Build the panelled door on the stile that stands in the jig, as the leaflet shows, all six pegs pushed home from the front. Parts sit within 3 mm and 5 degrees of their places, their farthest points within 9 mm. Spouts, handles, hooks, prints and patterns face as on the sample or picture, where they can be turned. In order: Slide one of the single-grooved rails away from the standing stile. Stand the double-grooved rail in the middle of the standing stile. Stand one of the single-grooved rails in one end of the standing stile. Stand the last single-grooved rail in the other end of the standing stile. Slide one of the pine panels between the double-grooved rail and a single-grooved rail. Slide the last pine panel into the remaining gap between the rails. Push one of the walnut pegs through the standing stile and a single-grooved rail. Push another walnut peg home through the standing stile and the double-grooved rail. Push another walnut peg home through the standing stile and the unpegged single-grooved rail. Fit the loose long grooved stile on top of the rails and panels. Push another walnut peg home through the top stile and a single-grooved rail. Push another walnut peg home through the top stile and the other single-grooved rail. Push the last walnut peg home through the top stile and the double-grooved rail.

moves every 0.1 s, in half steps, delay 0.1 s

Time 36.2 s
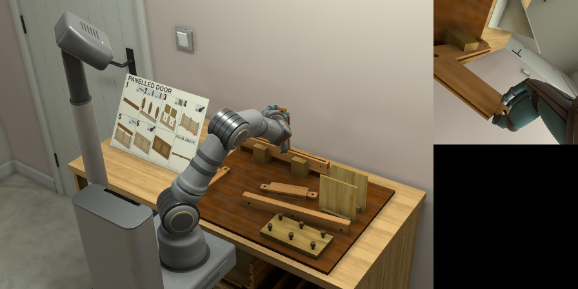C532 R538761701559521578420499560019t512518604i519549605m501549606e496708593

R502502500t500501500i500499500m500499500
R502500500t500499500i500501500m500501500
R502498500498500500500t500499500i501502500m499502500
Rt500499500i500503500
Rt500498499i500503500m499502499
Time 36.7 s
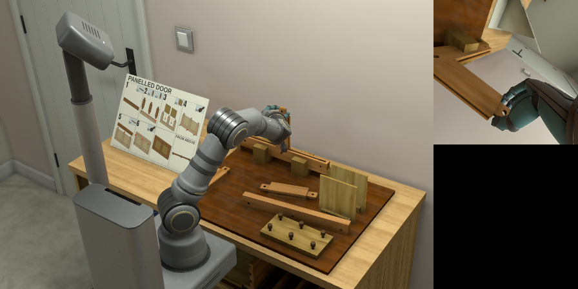C532 R538761701559522578420500560024t512515605i518551605m501551606e495708593

Rt501494500i500512500m500512499
R500500498t501496500i501515500m502513499
R496498494t501500500i502515499m503509500
R491496488t500503500i502506500
R477494467500502502500i501499500m503500500e477480477
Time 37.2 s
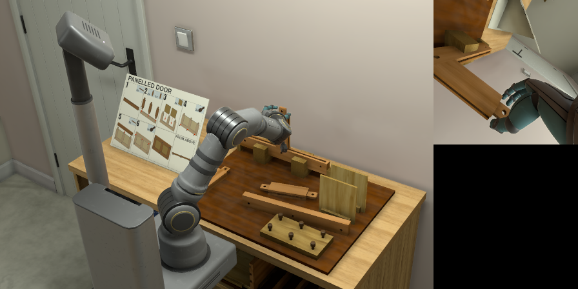C532 R537761701559522578420500560041t513512604i519567605m502563605e495707593

R468496451498506506500t500501500m502501500
R472506445495514516500m502501500
R482520451493524524500t500499500i500501500m501502500
R496532462491530530500i500501500
R504536466491532532500t500498500i500502500m500502500
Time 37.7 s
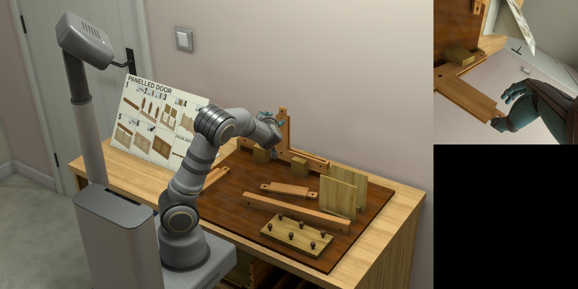C532 R533762691563530571427494568039t513514604i520565605m505565606e487702588

R505538468490532534500
R505538468490534534500t500498500i500502500m500502500
R505536470491534532500
R505536470491534532500t500498500i500502500m500502500
R507538470491532532500
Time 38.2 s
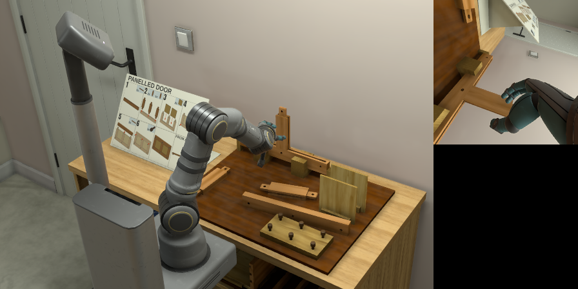C532 R534771683569551552448484584044t512512604i520567605m505567606e483700587

R507538470491532532500t500498500i500502500m500502500
R507538468491532532500
R507538468491532532500t500498500i500502500m500502500
R507536468491532532500m500502500
R507538468490532534500t500498500i500502500m500502500
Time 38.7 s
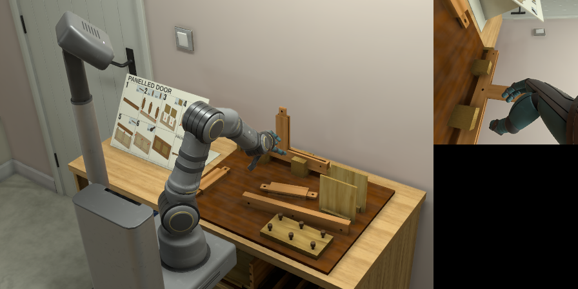C532 R535780676565570531474481595048t512509604i520570605m505570605e480699588

R507538468490532534500t500498500m500502500
R509540468491534532500t500498500i500502500m500502500
R509540468491534532500t500498500
R509540468491532532500t500498500i500502500m500502500
R511540468491532532500t500498500i500502500
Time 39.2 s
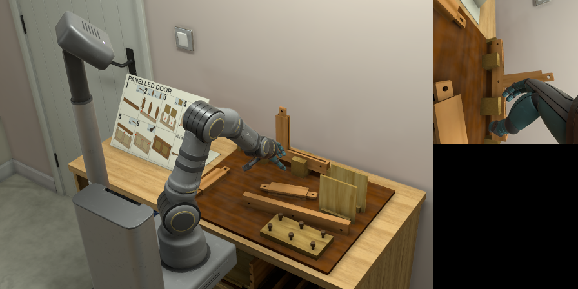C532 R536789669551585512502485599053t512507604i520572605m505572605e481699589

R512540466491532532500t501498500i500502500m500502500
R511542468491532532500t501498500m500502500
R509542470491532532500i500501500
R509540478491526526500
R507536486493520520500t500499500
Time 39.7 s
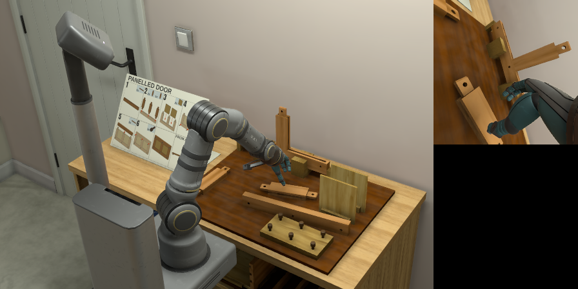C532 R538798661530595496528495596058t513504604i520574605m505575605e483701592

R504524492495512512500
R502512496
hold
hold
hold
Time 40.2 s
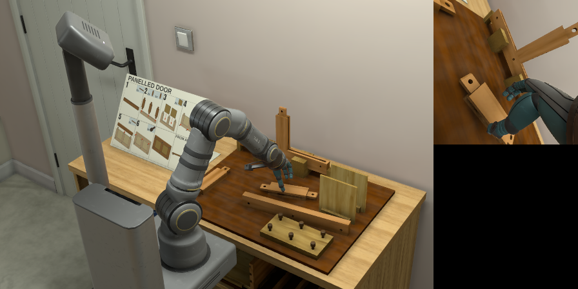C532 R538802660523597491535500594059t513504604i520575605m505575605e484702595

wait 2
R500514500
R500530500
R500540500
R502538500
R502526500
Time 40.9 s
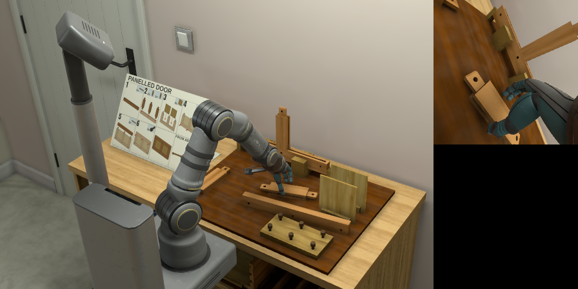C532 R538807660523597491535500594059t513504604i520575605m505575605e486704597

Rt500503500i500497500m500497500
R500506500t500505500i500495500m500495500
Rt500505500i500495500m500495500
Rt500505500i500495500m500495500
Rt500505500i500495500m500495500
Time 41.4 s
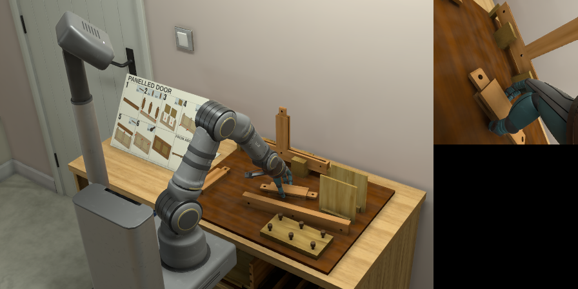C532 R538810660523597491535500594050t513508604i520570605m505570605e488705598

Rt500505500i500495500m500495500
Ri500495500m500495500
Rt500499500i500495500m500495500
R502496500t500505500i500498500m500498499
R502474500t501516498i499495499m500494498
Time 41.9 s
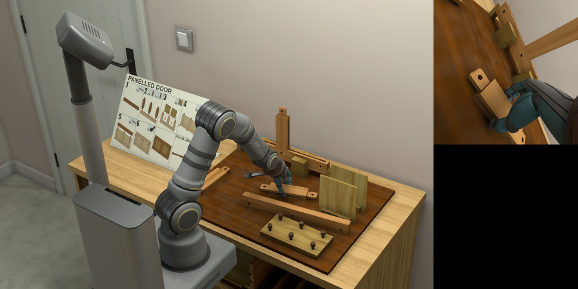C532 R538810660523597491535500594041t513510605i520564605m505564606e488705598

R502450500502502500500t502526494i499491498m500491497
R508430502510512502500t502526493i499488497m500488496
R514428505518524507500t501526493i499486497m499486496
R520436507524532509500i498485497
R522446507526536509500
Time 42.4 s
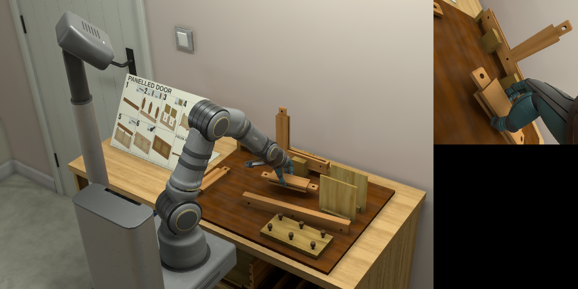C532 R539799661520598496543495590038t513514604i520564605m505564605e484702594

R524454507526538509500
R524458507526538509500
R524458509528538507500
R522458507528536505500
R522458507530536505500
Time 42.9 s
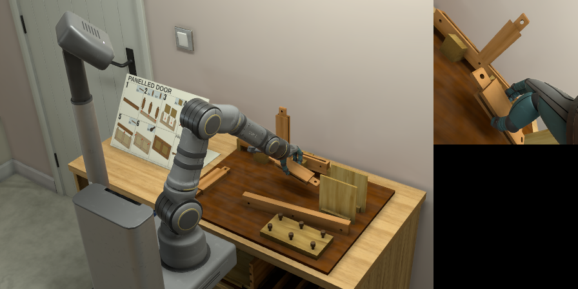C532 R544789663515598510566483573038t513514604i520564605m505564605e479700593

R522458507530536505500
R522460507530536505500
R522460509530536503500
R522464507530536501500
R522466507532536501500
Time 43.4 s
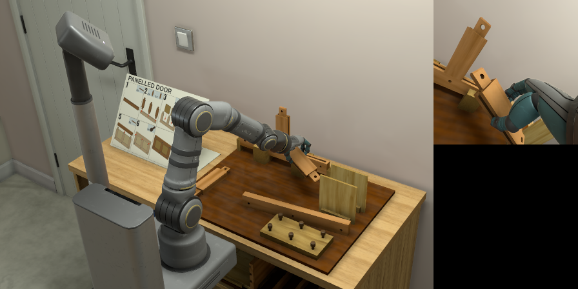C532 R548780665516595528583472547038t513514604i520564605m505564605e473698594

R522468507532534501500
R522468507534534502500
R524470509534532502500
R522472509534532502500
R522476509536530502500
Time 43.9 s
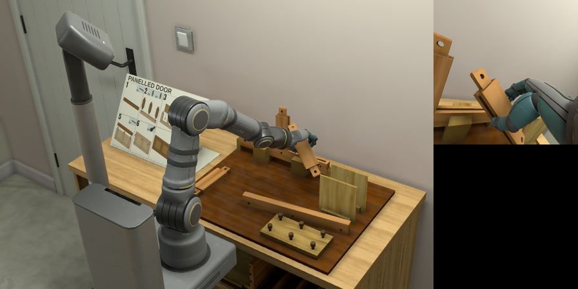C532 R553773667524586545592465517038t513514604i520564605m505564605e471698595

R522478509536530500500
R522480509538528500500
R522482509538528500500
R522484509538526502500
R522488509538526502500
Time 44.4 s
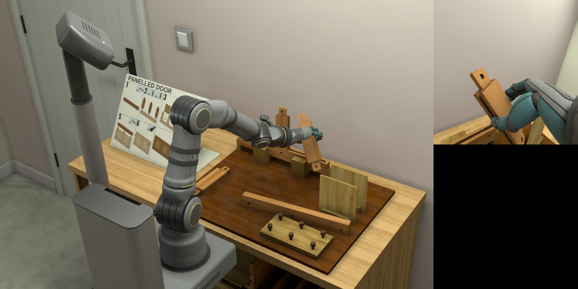C532 R558768670535571561593465487038t513514604i520564605m505564605e472699598

R524488509540524502500
R522490509542524502500
R522490511542522502500
R522492511542522504500
R524492511542522504500
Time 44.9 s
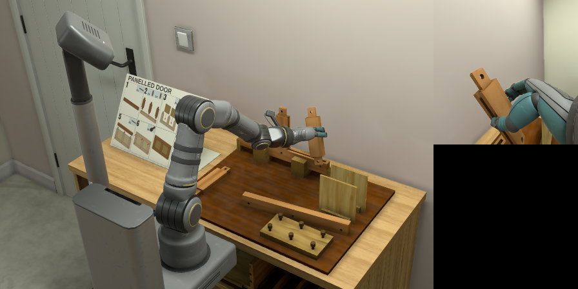C532 R563765672546552572589475462038t513514604i520564605m505564605e475701602

R522494511542520504500
R522500511542520504500
R521508513540518506500
R519522517534516506500
R517530515526512505500
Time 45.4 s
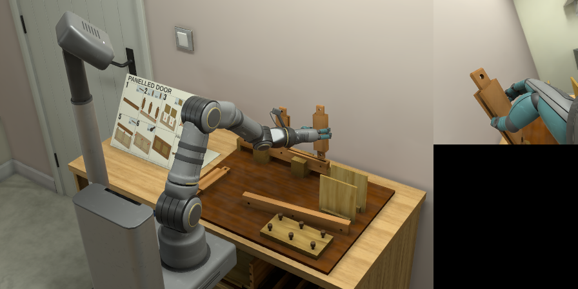C532 R567764675555531577582493444038t513514604i520564605m505564605e478705607

R512526511516508503500
hold
hold
hold
hold
hold
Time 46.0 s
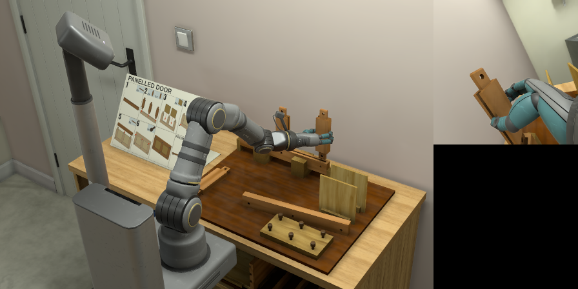C532 R569768677559524577580500440038t513514604i520564605m505564605e481709612

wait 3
R502500498496502502500
R502502498494502502500
R502504498
R502506498498502502500
R502508498
R504510498
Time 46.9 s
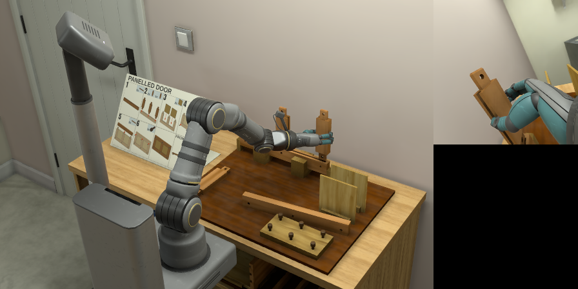C532 R569769677559527576579499439038t513514604i520564605m505564605e481709612

R504512498
R504512498
R502510498
hold
R500506500
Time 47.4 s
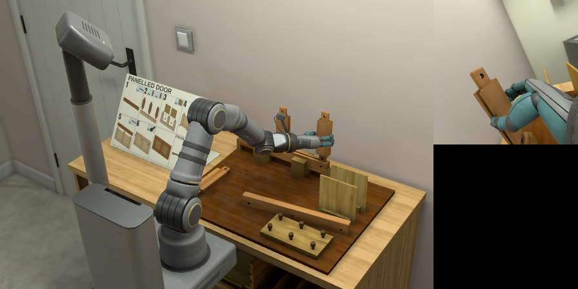C532 R570771676560527576579499438038t514514604i520564605m505564605e482710613

Rt499526493i499486497
hold
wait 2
R500502502498498498500
R498496504496498496500
R494490508494498494500
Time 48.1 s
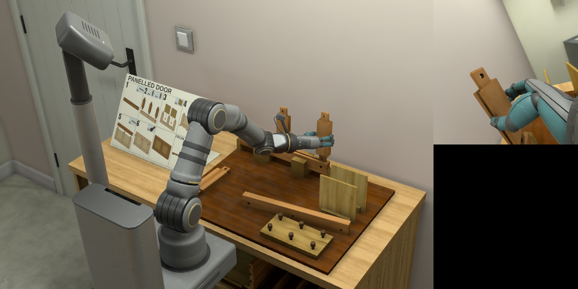C532 R570771676559526576579499439037t514514604i520564605m505564605e482710613

R490482508492500494500
R490476508492500492500
R488472507492500490500
R490476508494500492500
R494480506496500494500
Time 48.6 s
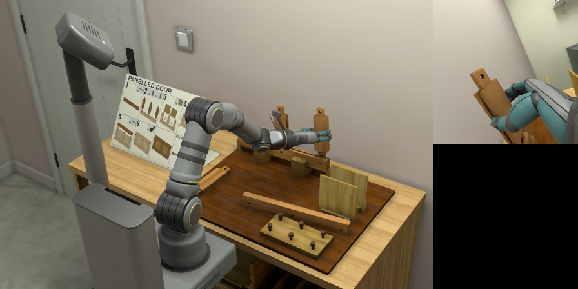C532 R568767678561527575579491439037t512514604i520564605m505564605e480709613

R502488500496500496500
R508494494
R510500492
R510502490502500500500
R508506492502500502500
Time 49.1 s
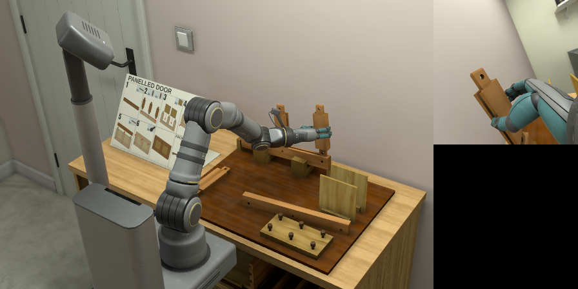C532 R568765678561527574579488439037t512514604i520564605m505564605e479708612

R508508492
R506512496502500502500
R504514496
R504518498
R502522500
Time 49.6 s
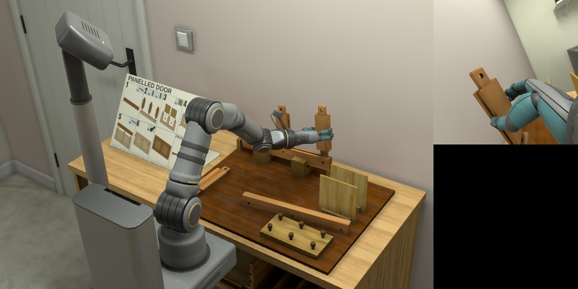C532 R569766677561526575579490439038t514514604i520564605m505564605e480709613

hold
hold
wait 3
R502520500
R504528500t497526493m500487496
R504536500
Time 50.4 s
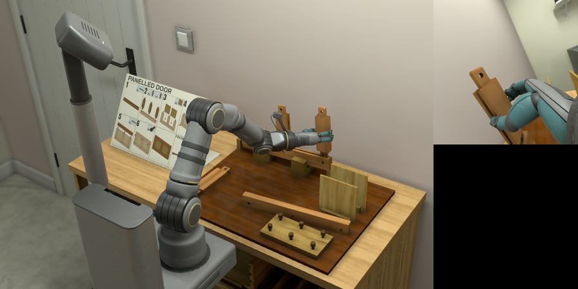C532 R569767677561526575579490439038t515514604i521564605m505564605e481709613

R504536500
R504536500
R504536498
hold
R502520500
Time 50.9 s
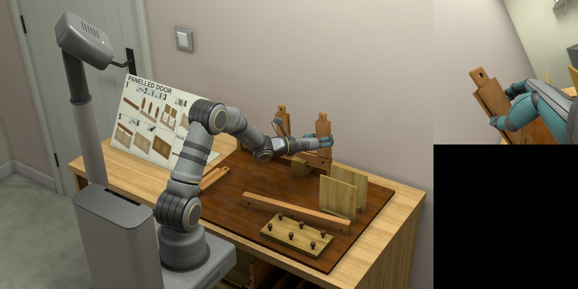C532 R570773677561526575579490439038t515514604i521564605m506564605e482712615

hold
hold
R502514502498498504500
hold
hold
hold
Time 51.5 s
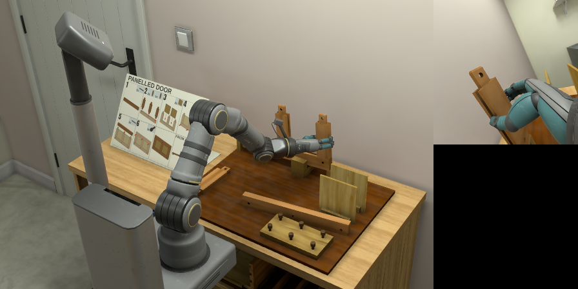C532 R570773676561526575579491440038t515514604i521564605m506564605e483712616

R502506500
R500498500
R500494502498500500500t495526493
R496494506498500498500
R492496510
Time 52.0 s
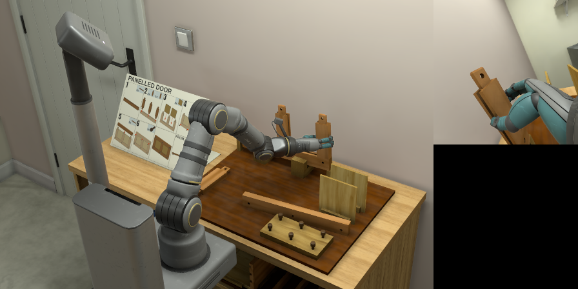C532 R570773676560527575579490440037t513514604i520564605m506564605e482711615

R487498511498500498500
R488500509
R490502508500500500500t499525493
R496504502
R500506500
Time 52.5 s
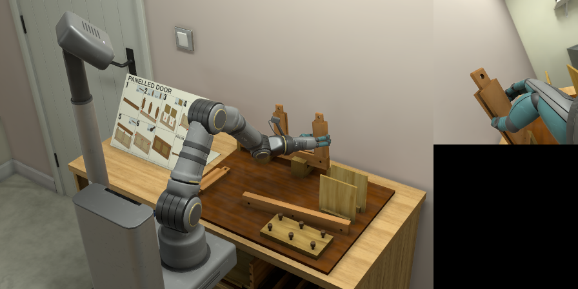C532 R567773678561527575579490440037t512514604i520564605m506564605e481711616

R502510498502500502500
R504510498502500504500
R504510496
R504506496
R504504498500500500500
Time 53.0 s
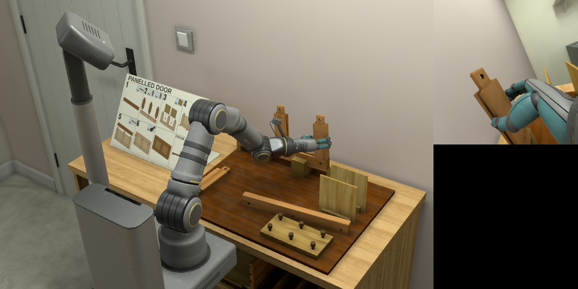C532 R568775678560527575579493439037t512514604i520564605m506564605e482712616

hold
hold
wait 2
R506504494504502506500t500526493
R512508491509502512500
R512508491509502512500
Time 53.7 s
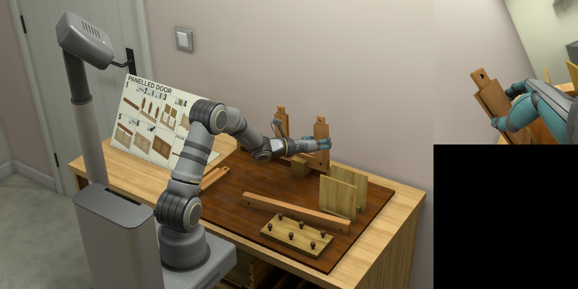C532 R568775678560527575579494439038t512514604i520564605m506564605e482712616

R510504492506502508500
hold
R504500496
R504502498500500498500t502526493
R502502498
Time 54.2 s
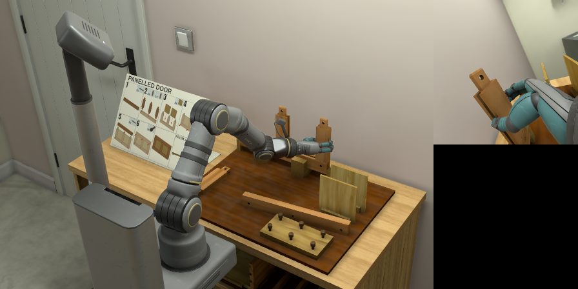C532 R570776677559528576579502438037t511514604i520564605m506564605e483712615

R500504500498500496500
R498504500496500496500
hold
hold
hold
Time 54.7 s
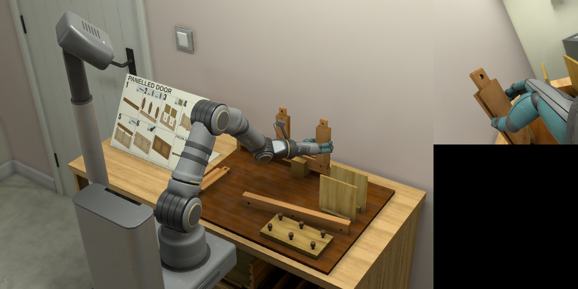C532 R569777677560527576579499438038t512514604i520564605m506564605e483712616

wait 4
R502496500502502502500t502526493
R504492498502502504500
R504492498504502504500
R506492496
R504496496
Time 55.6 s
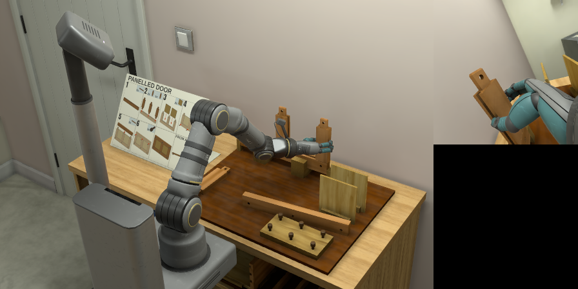C532 R570777677560528575578502438038t512514604i520564605m506564605e483712615

R504500496
R502502498
R500504500
R498504500498500498500
R498504500
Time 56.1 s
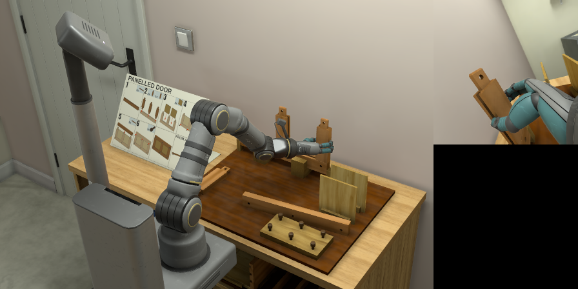C532 R570777677560527575578502438038t512514604i520564605m506564605e483712615

R498504502498500498500t504526493m499486496
R500502502498500498500
hold
hold
hold
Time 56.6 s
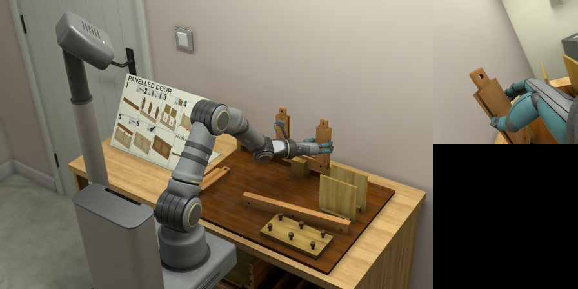C532 R570777677560527575578500438037t513514604i520564605m505564605e483713616

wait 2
Rt501514498i499493499m499493499
Rt499500500i500499500m500499500
Rt500499500i500501500m500501500
Rt500499500i500502500m500502500
R500500500t500499500i500502500m500502500
Rt500498500i500503500m500503500
Rt500492500i500507500m500507500
Rt500493500i500506500m500506500
Rt500496500
hold
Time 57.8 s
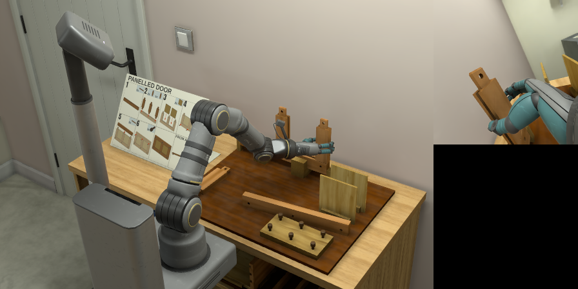C532 R569777677560528575578500438053t513506605i520572605m505572606e483713616

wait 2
R500500498t499501500
hold
R494498492
R487494479
R463494468498500504500
R434496463492500510500
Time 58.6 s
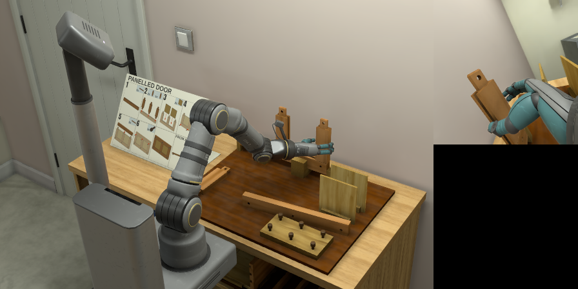C532 R568777675560528575578500438054t512506604i520573605m505573606e483712615

R405506470483500515500t500499500
R384516487473500521500
R374526502469502525500
R369530512465502528500
R369532514465500528500i500501500m500501500
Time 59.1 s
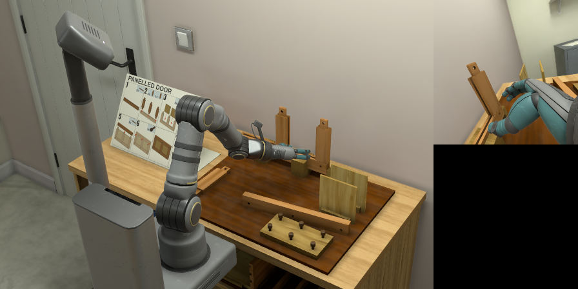C532 R546780671556546569578500437055t512506604i520573605m505573606e474704608

R369532514465500530500
R369532514465500530500t500499500
R369532516465500528500
R369532516465500528500i500501500
R369534516467500529500
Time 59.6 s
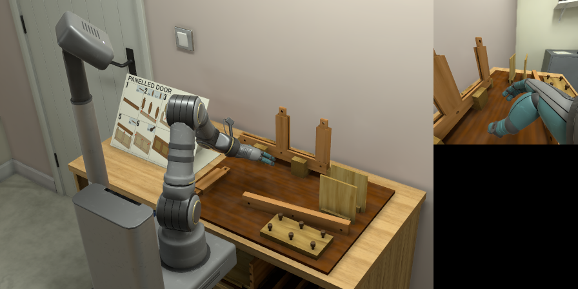C532 R518788673544572554577500437056t512505605i520574605m505574606e467702607

R371534516467502529500t500499500m500501500
R371534516467500529500
R373534514467500529500
R375536514467500529500
R391538513471500525500
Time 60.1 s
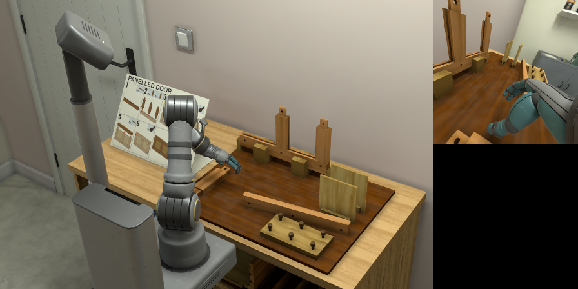C532 R489795676527590533577500436058t512504605i520574605m505574606e464705613

R417538510475500521500
R450532506483500515500
hold
R494508500
hold
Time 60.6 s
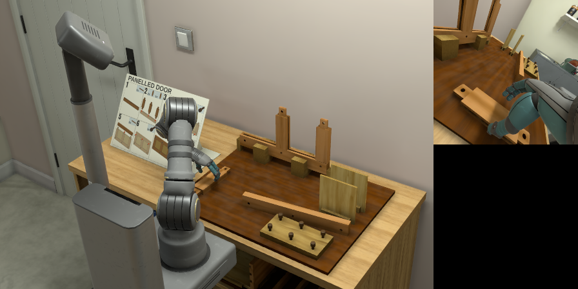C532 R475802677516597519577500436058t512504605i520574605m505574606e463711622

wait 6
R504498500
hold
hold
hold
R502514498
R502530498
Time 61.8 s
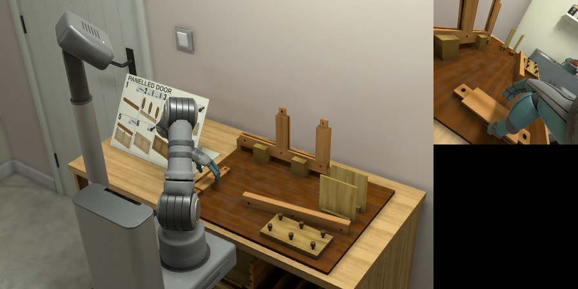C532 R475802677516597519577500436058t512504605i520574605m505574606e463712622

R502540498
R500538500
R500526500
R502514500t500503500i500497500m500497500
R502506500t500505500i500495500m500495500
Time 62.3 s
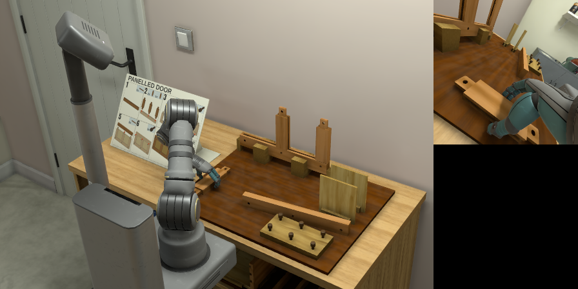C532 R475810677516597519577500436058t512504605i520574605m505574606e463715625

Ri500495500
Rt500504500i500495500m500495500
Rt500504500i500495500m500495500
Rt500504500i500495500m500494500
Rt500504500i500495500m500494500
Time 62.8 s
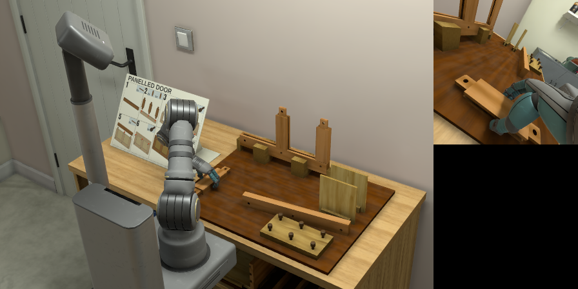C532 R475810677516597519577500436044t512510605i520567605m505567606e463715625

Rt500504500i500495500m500494500
R502496498t501505500i499498500m500497499
R502474498t501515498i499494499m500494498
R502450500498498500500t502525494i499490498m500490496
R506432506492490492500t502527494i499488498m500488496
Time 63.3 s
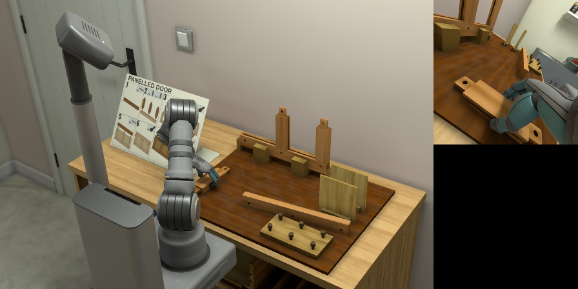C532 R475808677516597519577500436039t513512605i520564605m505564605e463714625

R511432515487480483500t502527493i499486497m499486496
R513444523481472477500
R515458525479468475500
R515466525479466473500
R517468525479466473500
